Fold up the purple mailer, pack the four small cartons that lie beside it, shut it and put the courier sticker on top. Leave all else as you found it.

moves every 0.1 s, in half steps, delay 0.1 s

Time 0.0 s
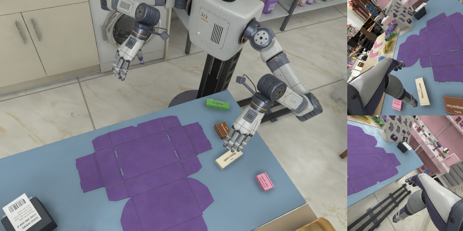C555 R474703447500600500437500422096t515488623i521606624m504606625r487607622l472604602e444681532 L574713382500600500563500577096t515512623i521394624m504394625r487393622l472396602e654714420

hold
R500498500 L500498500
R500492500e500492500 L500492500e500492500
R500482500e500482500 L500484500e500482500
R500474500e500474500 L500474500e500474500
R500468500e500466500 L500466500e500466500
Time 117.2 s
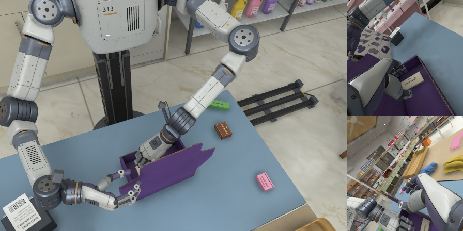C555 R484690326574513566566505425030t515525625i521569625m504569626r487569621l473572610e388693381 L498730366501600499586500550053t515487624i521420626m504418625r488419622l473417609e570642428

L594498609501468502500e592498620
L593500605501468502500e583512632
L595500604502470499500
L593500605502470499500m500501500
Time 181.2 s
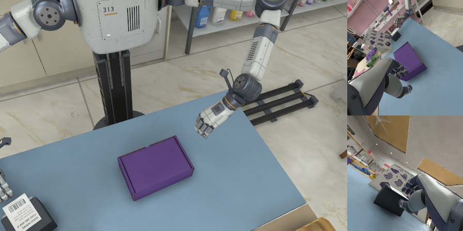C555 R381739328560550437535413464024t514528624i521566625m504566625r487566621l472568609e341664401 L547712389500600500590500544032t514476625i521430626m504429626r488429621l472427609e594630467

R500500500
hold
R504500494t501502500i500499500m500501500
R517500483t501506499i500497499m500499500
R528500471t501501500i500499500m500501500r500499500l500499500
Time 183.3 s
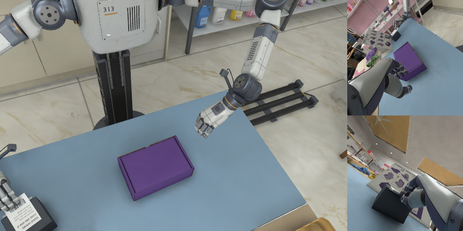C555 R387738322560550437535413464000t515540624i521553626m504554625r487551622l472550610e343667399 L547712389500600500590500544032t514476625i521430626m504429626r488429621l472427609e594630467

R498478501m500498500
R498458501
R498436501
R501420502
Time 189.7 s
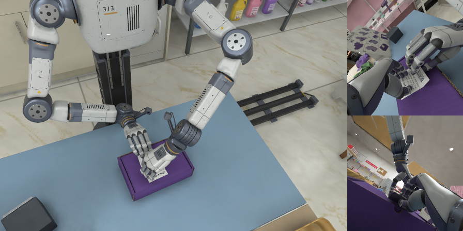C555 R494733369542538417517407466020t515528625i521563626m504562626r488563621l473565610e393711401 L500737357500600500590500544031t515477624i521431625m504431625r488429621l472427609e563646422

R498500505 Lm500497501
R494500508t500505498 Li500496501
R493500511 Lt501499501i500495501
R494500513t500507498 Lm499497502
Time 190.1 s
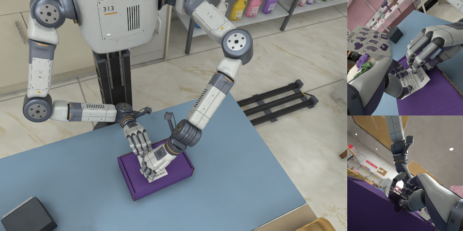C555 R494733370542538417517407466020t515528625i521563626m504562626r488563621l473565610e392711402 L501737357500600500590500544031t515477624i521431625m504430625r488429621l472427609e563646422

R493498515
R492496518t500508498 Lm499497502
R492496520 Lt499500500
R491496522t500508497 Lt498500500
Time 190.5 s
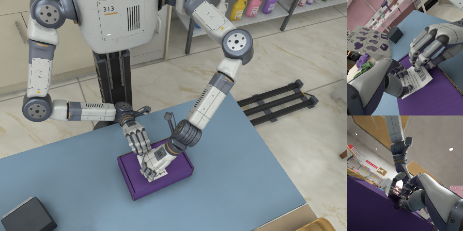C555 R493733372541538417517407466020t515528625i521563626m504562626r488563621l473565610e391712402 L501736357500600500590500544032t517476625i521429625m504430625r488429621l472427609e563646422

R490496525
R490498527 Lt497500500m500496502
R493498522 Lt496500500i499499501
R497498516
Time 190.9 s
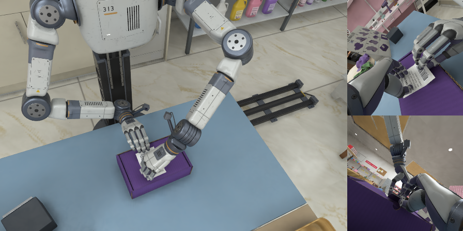C555 R491733375541538417517407466019t515529624i521563626m504562626r488563621l473565610e390712404 L500736358500600500590500544032t517476624i521427626m504430625r488429621l472427609e563646422

R498498511t500507498 Lt495501500i499500500
Li499500500
Rt501505499 Lt495501500i499501500m499495502
Rt500498501
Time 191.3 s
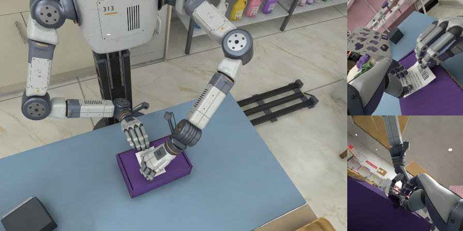C555 R491733377542538417517407466013t515534623i521563626m504562626r488563621l473565610e390712405 L500736358499600499590501544032t516476624i521427626m504430625r488429621l472427609e563646423

Rt500496502 Lt495502500i500502500
Lm500495502
R503504490
R503504490 Lt495502500i500503500
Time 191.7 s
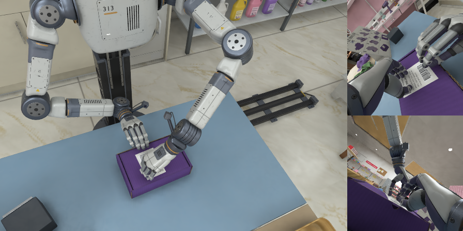C555 R491733377542538417517407466016t515532624i521563626m504562626r488563621l473565610e389712405 L500736358499600499589501545032t516476624i521428626m503430625r488429621l472427609e563646423

R504504492
Lt495502500m501495501
Lt495502500i501503499
Li501504499
R494498496503500501500t500498500i500502500m500503500r500502500l500502500 L504522505m500495502
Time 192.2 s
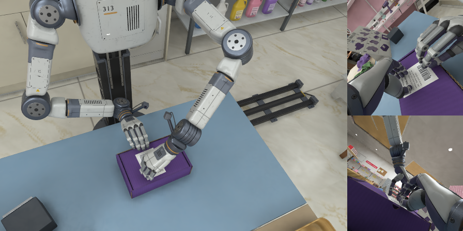C555 R491733377542538417517407466016t515531625i521563626m504562626r488563621l473565610e390712405 L500736358499600499589501545033t516476624i521428625m504429625r488429621l472427609e563647423

R471482496510502505500 L498502513502504499500t497501500i500502500m500498501
R445464490519504510500t500494500i500506500m500506500r500506500l500506500e440470487 L490488525t499496500i499502500m500501501e504470501
R425450476526504512500e419450476 L481482541502504499500t502501500i499498500m500502500
R414444463528502513500t500493500i500506500m500506500r500507500l500507500e406432468 L472482552i500498500
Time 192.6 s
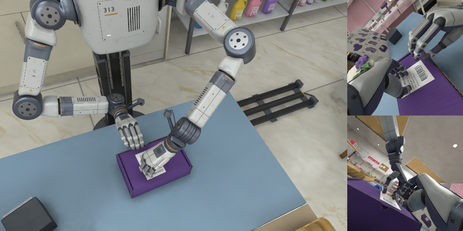C555 R484729375538547421521412458025t515527625i521567626m504567626r488567621l473569610e383710404 L499735361500600500590500544030t513475624i521432625m504428626r488429621l472427609e564644423

R409448452527500511500t500494500i500505500m500505500r500506500l500506500e404420468 L470496559
R411454447526500512500t500494500i500506500m500506500r500506500l500506500e406410470 L475508549
R413460442524500513500t500493500i500506500m500507500r500506500l500506500 L489522527
R424464447520500510500m500505500 L497528510
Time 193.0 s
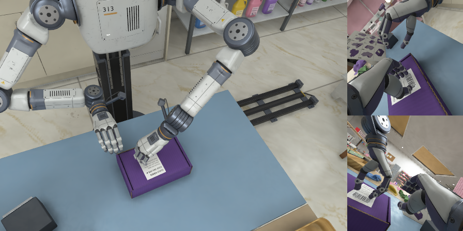C555 R465719366533565431528424442039t515520625i521574626m504574626r488575621l473577610e364694397 L494735371500600500590500543033t515477624i521430625m504429625r488429621l472427609e563635422

R454478467513500506500
R483492489 L501498502
L501468502
L509438501t500501500i500498500m500497500r500498500l500498500
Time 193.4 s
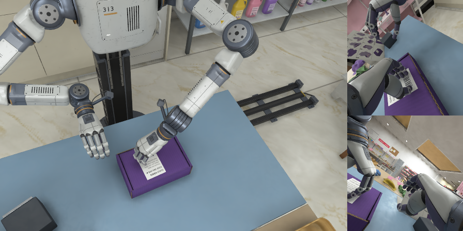C555 R457715360531571437531430436047t515516625i521577626m504578626r488578621l473580610e353681395 L494736372500600500590500543033t515477624i521430625m504430625r488429621l472427609e563637422

L531424508m500498500
L557430522t500505500i500495500m500495500r500495500l500495500e555458553
L585444531e570472571
L605458537t500506500i500494500m500494500r500494500l500494500e577488585
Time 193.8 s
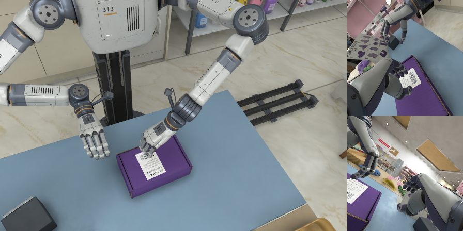C555 R457715360531571436531429436047t515516625i522577626m504578626r488578621l473580610e354681395 L501722375500600500590500543039t515480624i521426625m504426625r488426621l472423609e569627428

L614464540e577498596
L614464540t500506500i500494500m500494500r500494500l500494500e573508603
L610464539m500496500e562510603
L612462541t500507500i500494500m500494500r500494500l500495500e550506599
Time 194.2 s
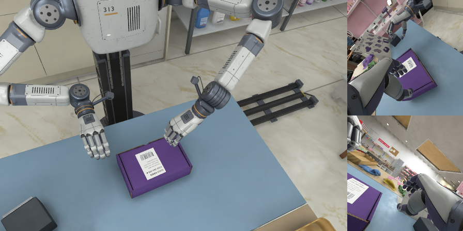C555 R457715360531571436531429436047t515516625i522577626m504578626r488578621l473580610e354681395 L524714383500600500590500543052t515486624i521419625m504419625r488419621l472416610e584626447

L612462539e540504594
L597468533e528502579
L561482521
hold
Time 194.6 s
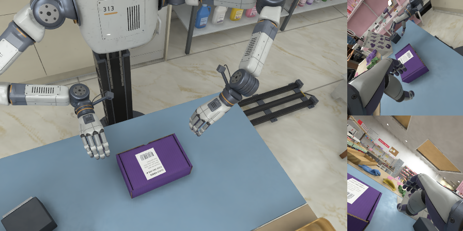C555 R457715360531571436531429436047t515516625i522577626m504578626r488578621l473580610e354680395 L545707390500600500590500543062t515492624i521415625m504414625r488415621l472412610e593627467

hold
hold
hold
hold
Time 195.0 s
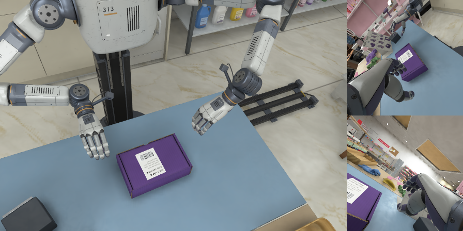C555 R457716360531571436531429436047t515516625i521577626m504578626r488578621l473580610e354681395 L545707390500600500590500543062t515492624i521415625m504414625r488414621l472412610e594627468

R501500502
R499500504 L500500500
R498498505
R499498504
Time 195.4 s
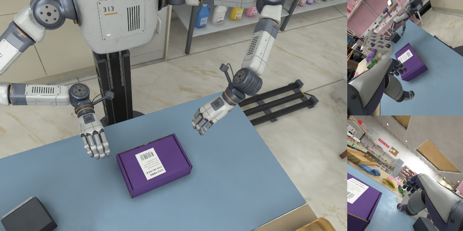C555 R457715361531571436531429436047t515516625i522577626m504578626r488578621l473580610e354681395 L546707390500600500590500543062t515492624i521415625m504414625r488414621l472412610e594627468

hold
hold
hold
hold
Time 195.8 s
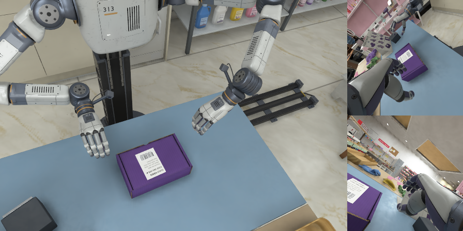C555 R457715361531571436531429436047t515516625i521577626m504578626r488578621l473580610e354681395 L546707391500600500590500543062t515492624i521415625m504414625r488414621l472412610e594627468

hold
hold
hold
hold
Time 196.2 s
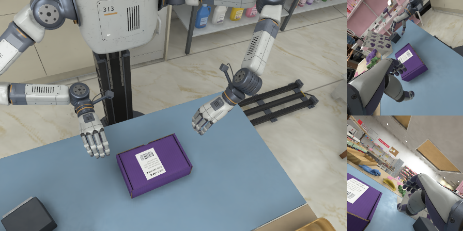C555 R457715361531571436531429436047t515516625i522577626m504578626r488578621l473580610e354681395 L545707390500600500590500543062t515492624i521415625m504414625r488414621l472412610e594627468

hold
hold
hold
hold
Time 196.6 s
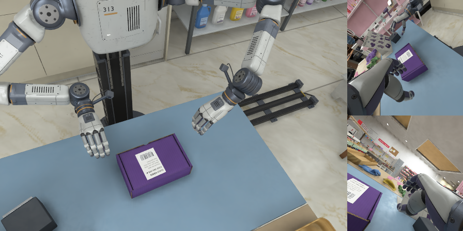C555 R457715361531571436531429436047t515516625i522577626m504578626r488578621l473580610e354681395 L545707390500600500590500543062t515492624i521415625m504414625r488414621l472412610e594627468

done
